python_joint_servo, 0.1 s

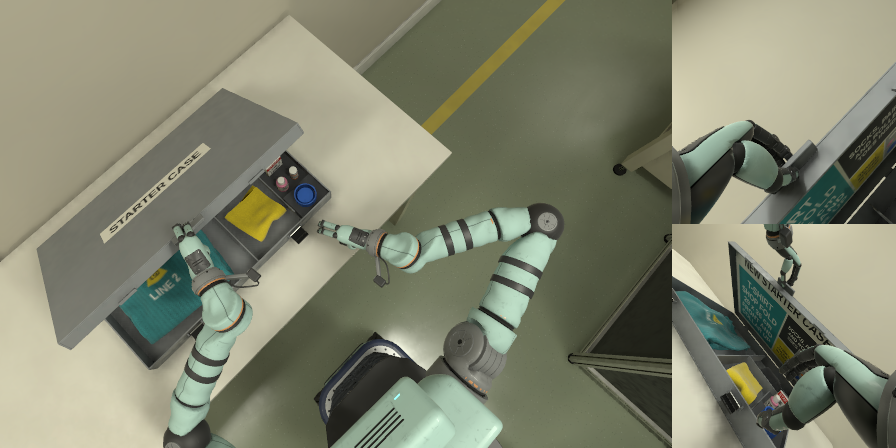R joints 53 98 -40 142 39 -48 92, 500 -222 176, 50 18 -85, 80 29 53, 54, tips 12 6 104, 18 73 105, 3 73 106. L joints 92 35 -44 93 34 -80 83, 693 2 342, 74 -15 -65, -64 12 -76, 3, tips 13 -31 104, 18 -47 105, 3 -46 105. Torso joints 161. Base. Camera 329 -62 1220, 17 -17 -97, -71 -70 0
right.servo_j([0.928, 1.718, -0.696, 2.475, 0.677, -0.833, 1.598])
right.gripper.move(0.054)
right.move_thumb(0.012, 0.006, 0.104)
right.move_index(0.018, 0.073, 0.105)
right.move_middle(0.003, 0.073, 0.106)
left.servo_j([1.609, 0.610, -0.775, 1.618, 0.590, -1.396, 1.451])
left.gripper.move(0.003)
left.move_thumb(0.013, -0.031, 0.104)
left.move_index(0.018, -0.047, 0.105)
left.move_middle(0.003, -0.046, 0.105)
torso.move(0.161)
base.move(0.000, 0.000, 0.000)

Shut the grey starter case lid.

right.servo_j([0.853, 1.651, -0.684, 2.496, 0.516, -0.919, 1.713])
right.gripper.move(0.060)
right.move_thumb(0.012, 0.003, 0.104)
right.move_index(0.018, 0.075, 0.105)
right.move_middle(0.003, 0.076, 0.106)
left.servo_j([1.543, 0.625, -0.796, 1.709, 0.524, -1.420, 1.509])
left.gripper.move(0.000)
left.move_thumb(0.010, -0.045, 0.098)
left.move_index(0.017, -0.041, 0.103)
left.move_middle(0.003, -0.044, 0.103)
